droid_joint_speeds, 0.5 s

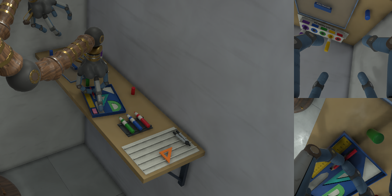R joints -8 29 -33 68 15 -93 43, 660 61 775, 0 0 -100, 100 -9 0, 0, tips 0 -10 162, 137 0 165, 0 10 163, -137 0 164. L joints -69 36 109 130 -13 -84 -68, 592 394 973, 56 17 -81, -82 26 -51, 115, tips 0 67 179, 67 0 179, 0 -67 179, -67 0 179. Torso joints 475. Camera 152 -1278 1770, 42 70 -57, 89 -44 11

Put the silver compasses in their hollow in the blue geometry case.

[0.00, 0.00, 0.00, 0.00, 0.00, 0.00, 0.00, 0.97, 0.000, -0.006, 0.001, 0.012, 0.000, -0.010, 0.000, 0.005, 0.000, -0.013, 0.000, -0.010, 0.00, 0.00, 0.00, 0.00, 0.00, 0.00, 0.00, 0.41, 0.000, 0.000, 0.000, 0.000, 0.000, 0.000, 0.000, 0.000, 0.000, 0.000, 0.000, 0.000, 0.000]
